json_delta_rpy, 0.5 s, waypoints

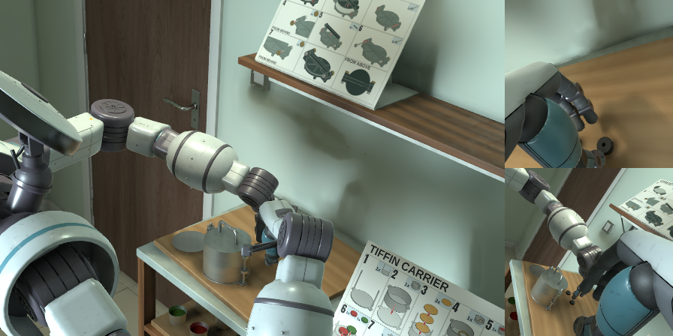R 494 -291 1224, 22 36 -91, 47 77 42, 33, tips 22 31 153, 34 84 154, 9 85 154. L 821 35 939, 0 0 -100, -86 -50 0, 38, tips 22 -29 153, 33 -87 154, 9 -87 154. Base. Camera -379 -1217 2075, 58 66 -47, 77 -63 7

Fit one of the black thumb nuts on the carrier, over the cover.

{"right": {"position": {"x": 0.1, "y": 0.2, "z": 0.0}, "rotation": {"roll": 0.3, "pitch": 0.4, "yaw": -0.1}, "thumb": {"thumb_x": 0.0, "thumb_y": -0.1, "thumb_z": 0.0}, "index": {"index_x": 0.0, "index_y": -0.2, "index_z": 0.0}, "middle": {"middle_x": 0.2, "middle_y": 0.6, "middle_z": 0.0}}, "left": {"position": {"x": 2.6, "y": 1.0, "z": -28.4}, "rotation": {"roll": 0.1, "pitch": -0.1, "yaw": -0.2}, "thumb": {"thumb_x": 0.0, "thumb_y": -0.1, "thumb_z": -0.4}, "index": {"index_x": 1.0, "index_y": -0.2, "index_z": 0.3}, "middle": {"middle_x": 0.1, "middle_y": -0.4, "middle_z": 0.3}}, "base": {"forward": 0.4, "left": 0.2, "turn_left": 0.0}}
